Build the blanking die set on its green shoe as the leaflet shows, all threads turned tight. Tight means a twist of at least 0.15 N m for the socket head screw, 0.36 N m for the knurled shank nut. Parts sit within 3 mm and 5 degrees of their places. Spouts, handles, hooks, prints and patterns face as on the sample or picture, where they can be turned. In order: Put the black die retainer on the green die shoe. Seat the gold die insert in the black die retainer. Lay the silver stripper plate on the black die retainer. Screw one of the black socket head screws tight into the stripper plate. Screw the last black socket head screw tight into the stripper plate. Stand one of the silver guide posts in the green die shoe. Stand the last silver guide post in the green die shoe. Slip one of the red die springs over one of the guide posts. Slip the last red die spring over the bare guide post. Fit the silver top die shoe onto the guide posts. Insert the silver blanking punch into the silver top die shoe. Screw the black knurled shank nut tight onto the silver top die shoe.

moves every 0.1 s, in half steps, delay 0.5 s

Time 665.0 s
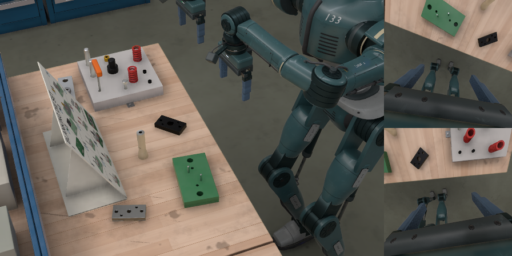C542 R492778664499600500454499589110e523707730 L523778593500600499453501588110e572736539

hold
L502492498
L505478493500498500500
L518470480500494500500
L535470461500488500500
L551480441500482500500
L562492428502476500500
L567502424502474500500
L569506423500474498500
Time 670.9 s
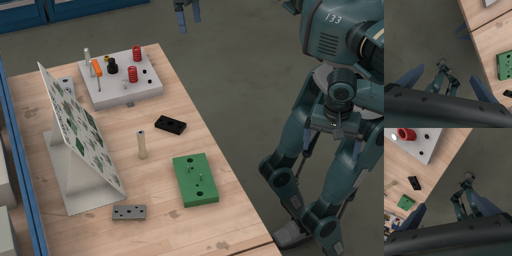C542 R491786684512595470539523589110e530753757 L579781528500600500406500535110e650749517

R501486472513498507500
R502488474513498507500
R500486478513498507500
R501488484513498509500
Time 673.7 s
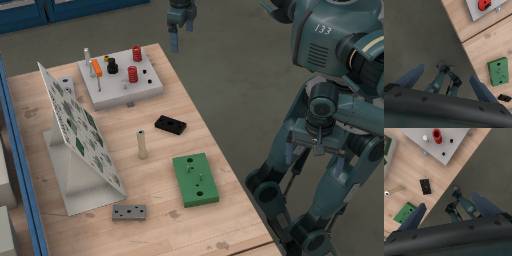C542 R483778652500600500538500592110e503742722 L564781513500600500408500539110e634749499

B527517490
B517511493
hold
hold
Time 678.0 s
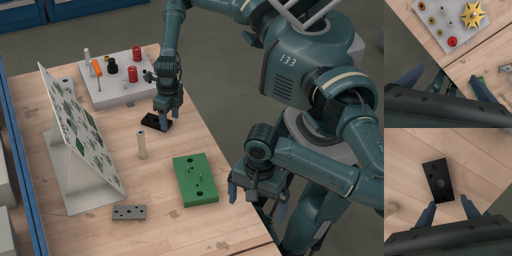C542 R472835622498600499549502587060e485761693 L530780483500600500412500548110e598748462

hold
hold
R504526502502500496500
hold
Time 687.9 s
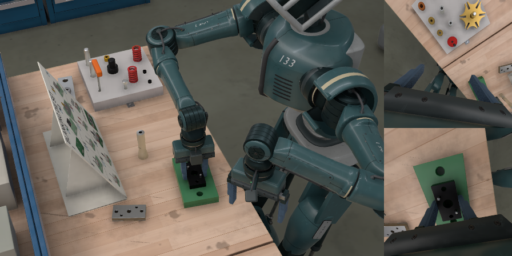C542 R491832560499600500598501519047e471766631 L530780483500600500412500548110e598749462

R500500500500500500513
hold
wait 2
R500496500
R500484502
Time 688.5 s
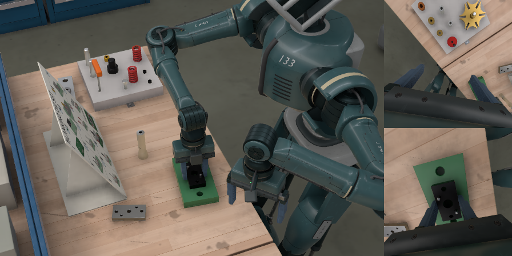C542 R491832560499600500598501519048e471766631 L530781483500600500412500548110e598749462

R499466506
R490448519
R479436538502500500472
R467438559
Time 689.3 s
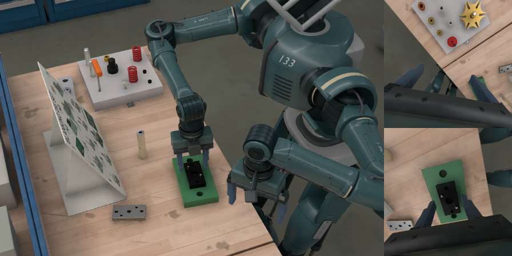C542 R490823563499600500598501519060e470762634 L530781483500600500412500548110e598749462

R450466589
R448472589
R448482591
R448490593
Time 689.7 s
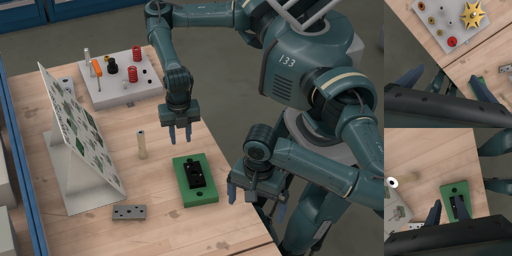C542 R481812580500600500598500519032e468755651 L530781483500600500412500548110e598749462

R448496593
R448500593
R447502595502500500500
R447502595e543496556
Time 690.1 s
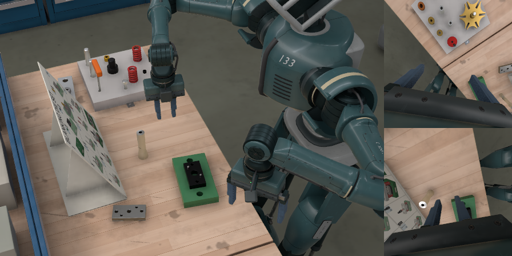C542 R470805599500600500598500518032e473752672 L530781483500600500412500548110e598749462

R448502593e540494546
R448502593
R446502593
R447502595
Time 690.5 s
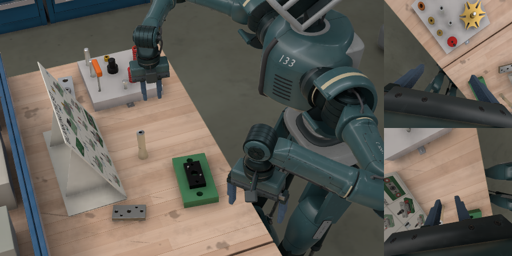C542 R459804620500600500598500518032e481752689 L530781483500600500412500548110e598749462

R449502595
R448502593
R446502593
R446504593
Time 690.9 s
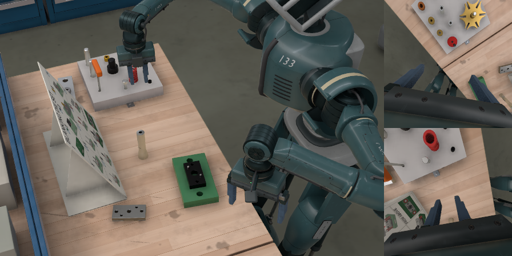C542 R448804640500600500598500518032e490752700 L530781483500600500412500548110e598749462

R449506595502502500500
R448512593
R448518591
R448526589e483500488
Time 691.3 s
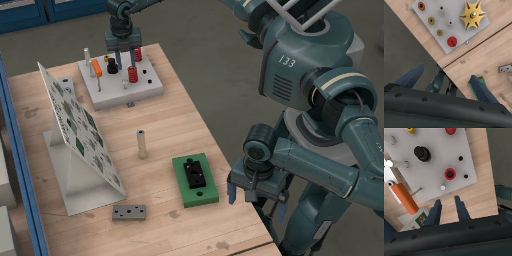C542 R437805661501600500598499518032e496753706 L530781483500600500412500548110e598749462

R452534585e478500480
R459538574
R467540557
R479538534
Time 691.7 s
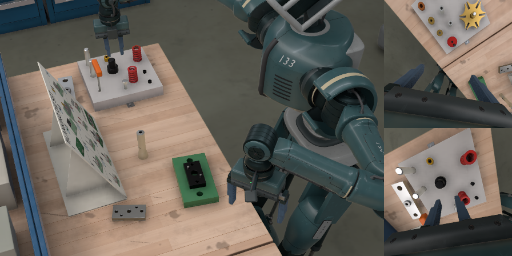C542 R426807681501600500599499517032e496753706 L530781483500600500412500548110e598749462

R489530515
hold
R498504500
hold
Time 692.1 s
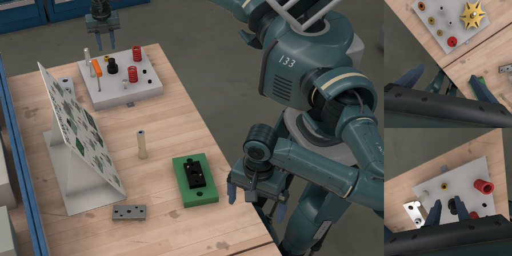C542 R416815700501600500599499517032e490755700 L530781483500600500412500548110e598749462

hold
hold
R502508500
R502518502500500502500
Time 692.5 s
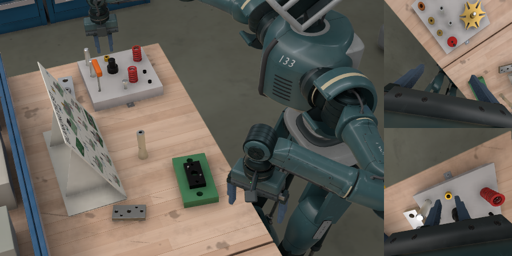C542 R415819702501600500599499517032e489756699 L530781483500600500412500548110e598749462

R502528502
R502534500
R500530500
R500520500
R500510500
hold
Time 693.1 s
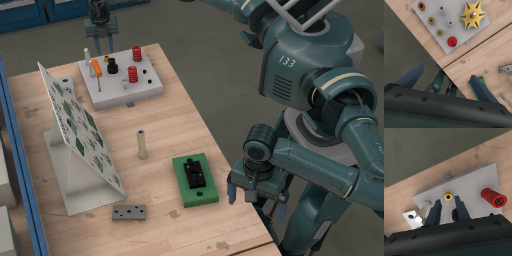C542 R415821702500600500599500517032e489757699 L530781483500600500412500548110e598749462

hold
R500500500500500500493
hold
R500500500500500500493
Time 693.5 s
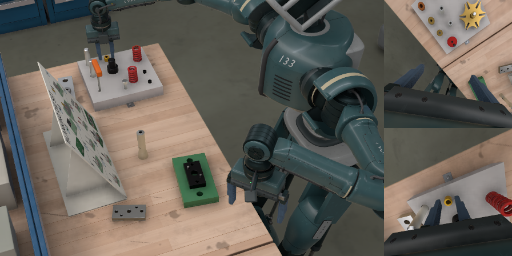C542 R415827702500600500599500517032e489759698 L530781483500600500412500548110e598749462

R500500500500500500493
R500500500500500500493
R500500500500500500493
hold
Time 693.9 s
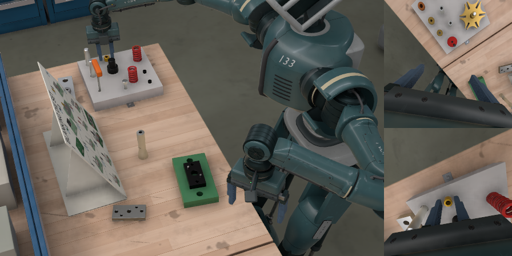C542 R415827702500600500599500517026e489759698 L530781483500600500412500548110e598749462

R500500500500500500493
R500500500500500500504
hold
hold
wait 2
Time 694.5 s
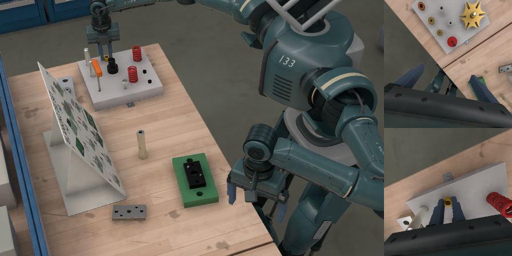C542 R415827702500600500599500517018e489759698 L530781483500600500412500548110e598749462

R500484500
R502466498
R509446485500498500500
R517434468
R527432449500496500500
R538440430500496500500
R546460415500496500500
R550480409498494498500
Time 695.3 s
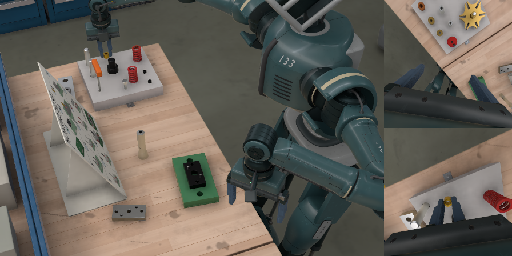C542 R416821701500600500598500518018e490757700 L530781483500600500412500548110e598749462

R551496405498494498500
R551504405500494498500
R553508405500494498500
R553508405498494498500e489498495
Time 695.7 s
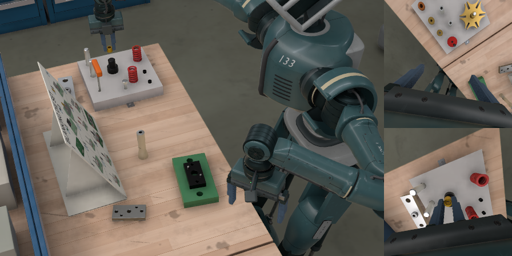C542 R422809689499600501598501520018e495754705 L530781483500600500412500548110e598749462

R551508405498494500500e485494491
R551508405498494500500
R551508405498494498500
R552508407500494498500
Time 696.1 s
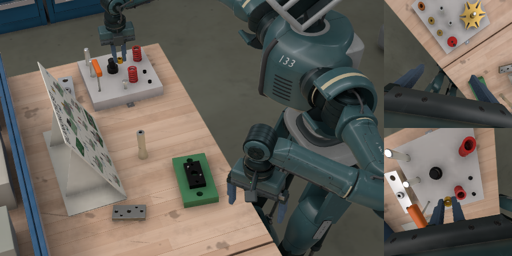C542 R433808669499600501597500524018e498753707 L530781483500600500412500548110e598749462

R552506407500494500500
R551506405500494500500
R551506405498494498500
R552508407498494498500e457498444
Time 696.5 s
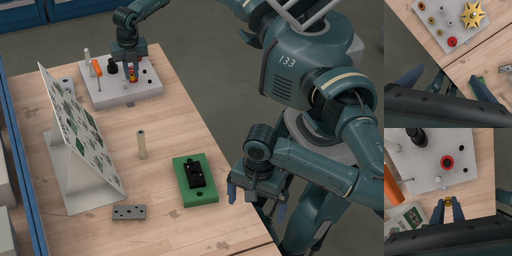C542 R444810649499600500596501529018e495753705 L530781483500600500412500548110e598749462

R552508407500494500500
R552506407500494500500
R554506407498492500500
R552506407498492500500
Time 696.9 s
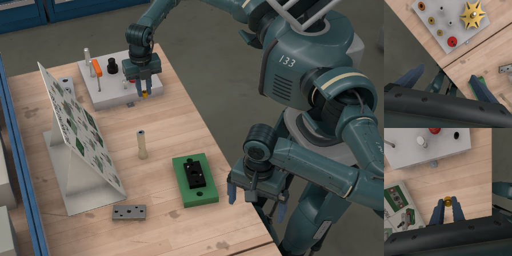C542 R455811628500600501594500533018e487754697 L530781483500600500412500548110e598749462

R551508405500494500500
R551508405500494498500
R552506407500494498500e477502406
R552506407498494500500
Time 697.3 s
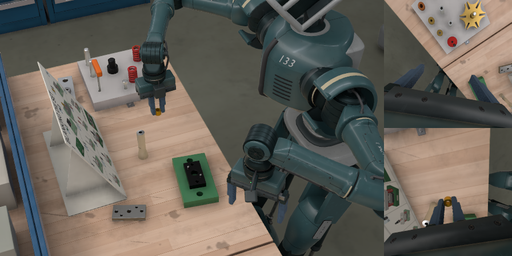C542 R466813608500600501593500537018e478754683 L530781483500600500412500548110e598749462

R550508407498494500500
R548512409498494500500
R543524422
R535534439500496500500
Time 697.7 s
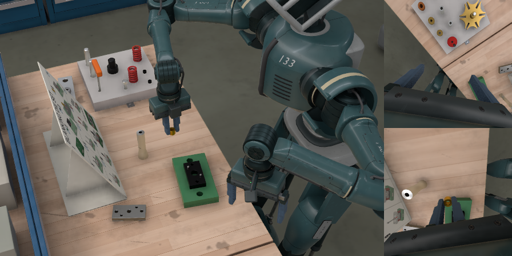C542 R477814587500600501591500542018e470757664 L530781483500600500412500548110e598749462

R521536462
R509532485
R502518498
hold
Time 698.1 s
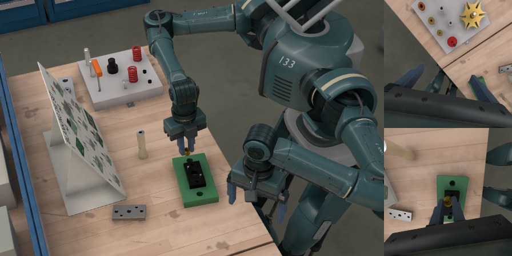C542 R487817568500600500589500546018e468758642 L530781483500600500412500548110e598749462

R500500500
hold
hold
R500502500
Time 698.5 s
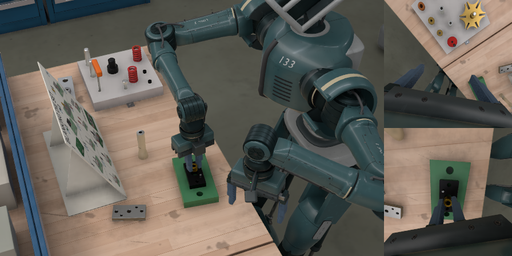C542 R491824561500600501588500547018e470762632 L530781483500600500412500548110e598749462

R502506498
R502510498
R500510500
R500510500
R500512500
R500512500
R500512498
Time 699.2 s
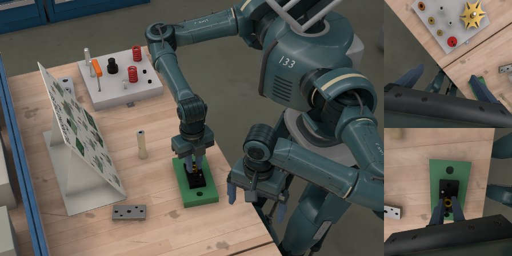C542 R491825560500600500588500547018e470763632 L530781483500600500412500548110e598749462

R500512498
R500512498
R500514500
R500518500
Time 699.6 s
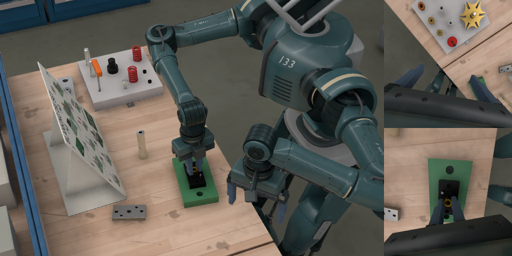C542 R491827561500600501588500547018e470764631 L530781483500600500412500548110e598749462

R500524500
R500528498
R500530498
hold
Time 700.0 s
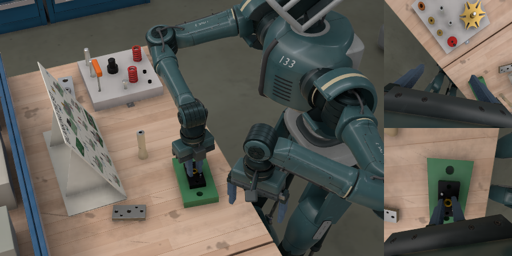C542 R491829561499600501588500547018e471765631 L530781483500600500412500548110e598749462

hold
R500528498
R500524498
R500518498
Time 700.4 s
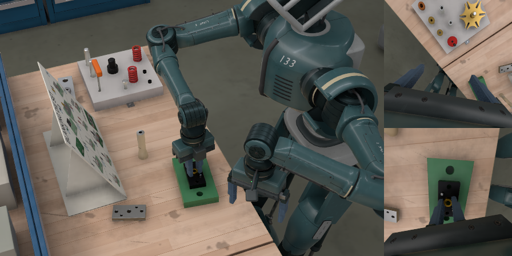C542 R491829561499600500588501547018e471765631 L530781483500600500412500548110e598749462

R500514498
R500508498
R500504498500500498514
R500502498
R498502498500500500500
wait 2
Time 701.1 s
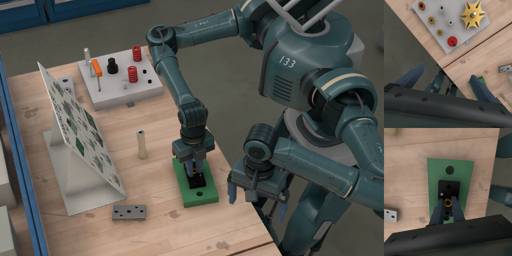C542 R491829561499600500588501547018e470765631 L530781483500600500412500548110e598750462

hold
hold
R498498500
R498492500
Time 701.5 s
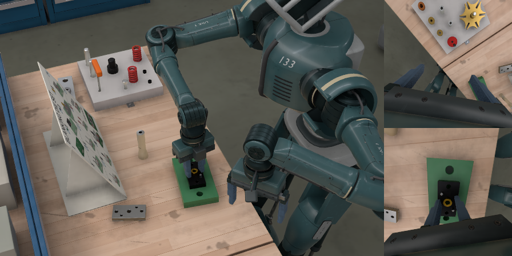C542 R491828560500600500588500547032e470765631 L530781483500600500412500548110e598750462

R500488500
R500488500
R500490500
R500494500
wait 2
R500500500498500500493
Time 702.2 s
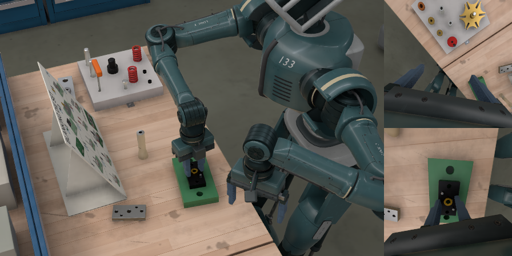C542 R491827560500600500588500547032e470764632 L530781483500600500412500548110e598749462

hold
R500500502500500500493
R500500500500500500493
R500500500500500500493
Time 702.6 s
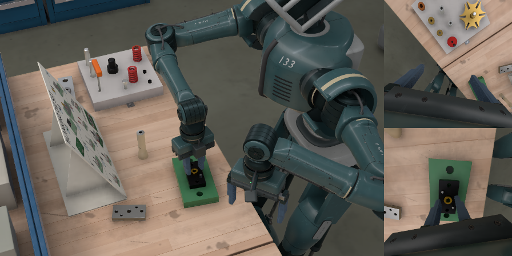C542 R491826560500600500588500547032e470763632 L530781483500600500412500548110e598749462

R498500500500500500493
R500500500500500500494
R500500500
R500504500
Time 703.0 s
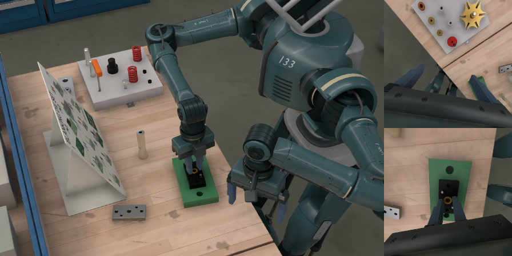C542 R491826561500600500588501547018e470763632 L530781483500600500412500548110e598749462

R500508500
R500512500
R500512500
R500514500
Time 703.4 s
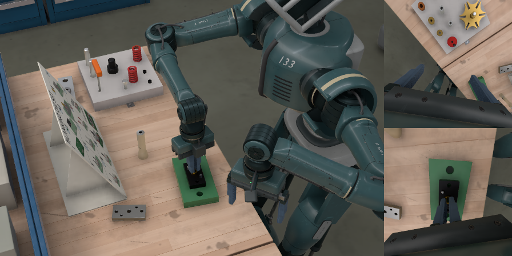C542 R491825561500600499588501547007e470763632 L530781483500600500412500548110e598749462

R500514500
R500514500
R500514500
R500518500
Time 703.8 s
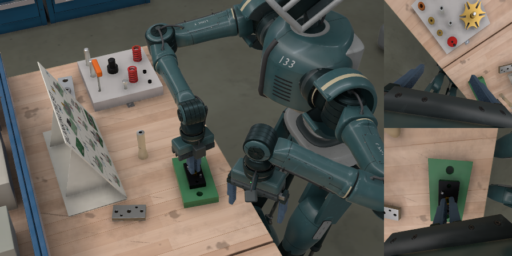C542 R491827561499600499588501547007e470764632 L530781483500600500412500548110e598749462

R500524500
R500528500
R500534500
R500538500
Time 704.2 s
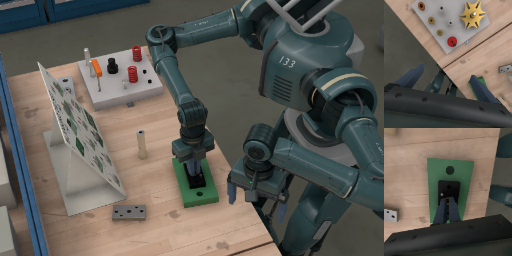C542 R491828561499600499588501547007e470765632 L530781483500600500412500548110e598749462

R500544500
R500548500500500498500
R498502498500500500500
hold
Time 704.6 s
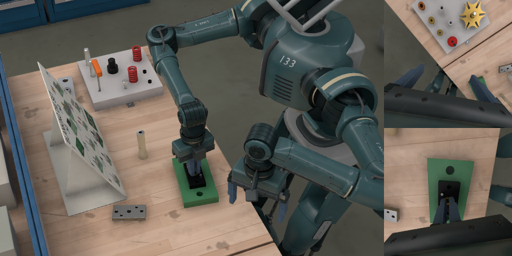C542 R491829561499600500588501547007e470765632 L530781483500600500412500548110e598749462

hold
hold
L500500500
R502502502500500498500
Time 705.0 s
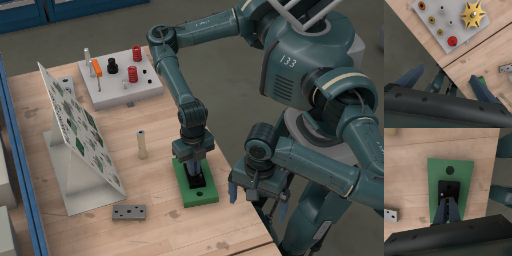C542 R491828561499600501588500547007e471765631 L530781483500600500412500548110e598750462

R504500502
R504488502
R498472500500498500500
R481458488500486504500
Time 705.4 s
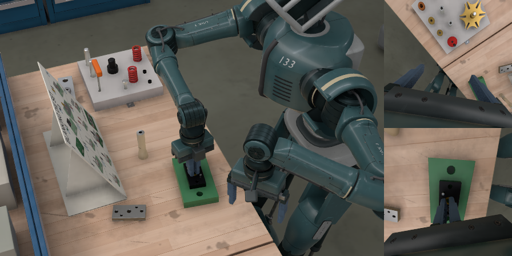C542 R491829560499600500588501547007e470765631 L530781483500600500412500548110e598750462

R464458477501474506540
R447472465501460510540
R436492456501452512540
R430506454503448514540
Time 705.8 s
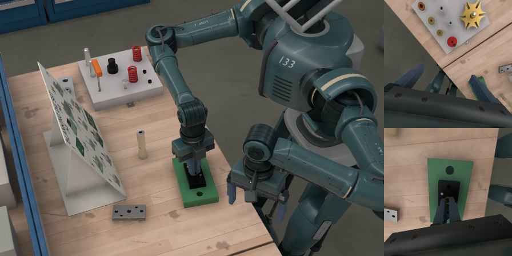C542 R491827560500600500588500547007e470765632 L530781483500600500412500548110e598750462

R430510454503448514500
R430512454505448514500
R430512454507448513500
R431512452507448513500
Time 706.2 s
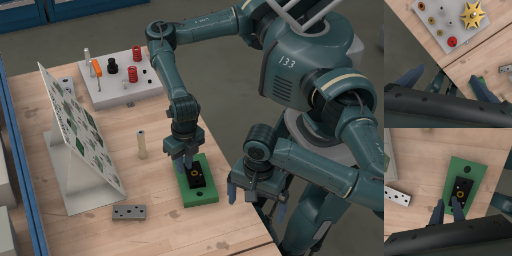C542 R482820555494600500575504566024e470759629 L530781483500600500412500548110e598749462

R431514454507448515500
R436520456509452513500
R442524461509458511500
R461526473505470510500
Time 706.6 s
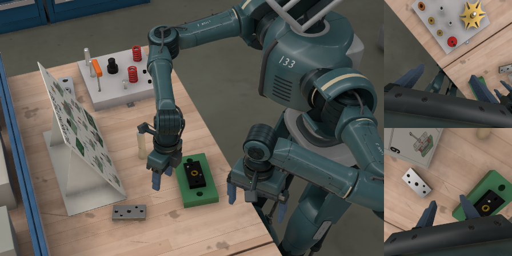C542 R467822545485599500544506589059e473758620 L530781483500600500412500548110e598749462

R479524486503484506500
R493516495
R498508498500498500500
hold
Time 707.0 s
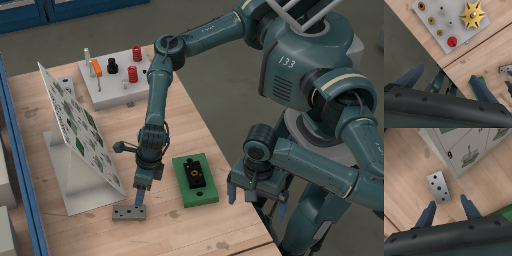C542 R453825536477597500509502600059e477759610 L530781483500600500412500548110e598749462

R500500500
hold
hold
R496508498500504502500
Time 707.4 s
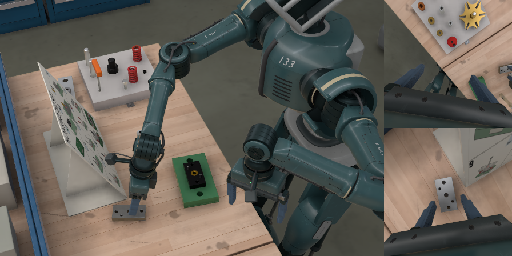C542 R449829533474596500498500600059e481762604 L530781483500600500412500548110e598749462

R492518497500506502500
R489528495500504502500
R488532495500502502500
R490530499
R494522501
R496512500
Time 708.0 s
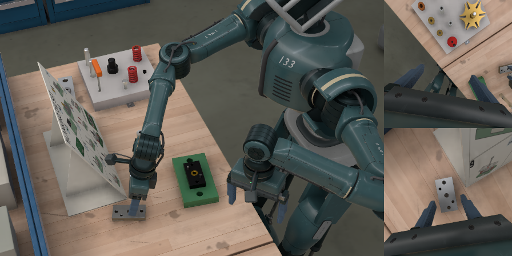C542 R448830533473596500499500600059e481762604 L530781483500600500412500548110e598749462

hold
hold
R500500500500502500460
R500500500500502500460
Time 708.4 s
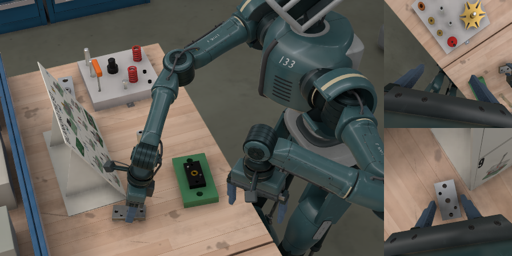C542 R446836532472596500501500600059e484766601 L530781483500600500412500548110e598749462

R500500500500500500460
R500500500500500500490
R500500500500500500490
R500500500500500500490
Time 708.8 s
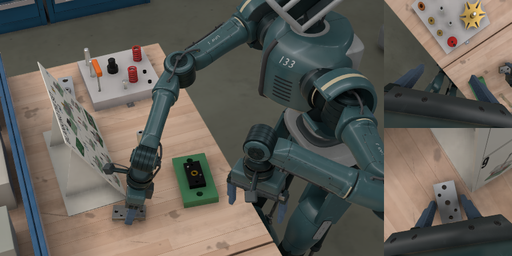C542 R445837532472596500501500600059e484767601 L530781483500600500412500548110e598749462

hold
hold
hold
hold
R502484500
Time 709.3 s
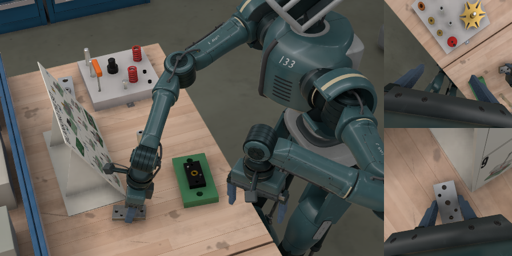C542 R445837532472596501502500600048e484767601 L530781483500600500412500548110e598749462

R504468504500504500500
R517450512498516498500
R536440525498532496500
R555442535497548494500
R570452542497558492500
R577464547499564494500
R577472549502566496500
R575478547502566496500
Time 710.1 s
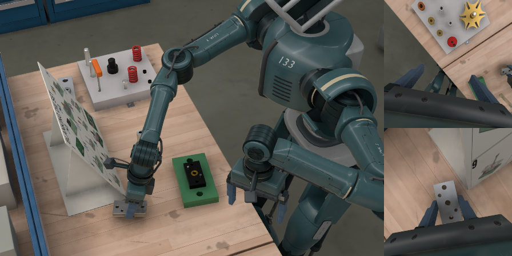C542 R447832533473596502507500600048e482764603 L530781483500600500412500548110e598750462

R575482547502564498500
R577486547504564500500
R577492547506564501500
R572498546506562501500
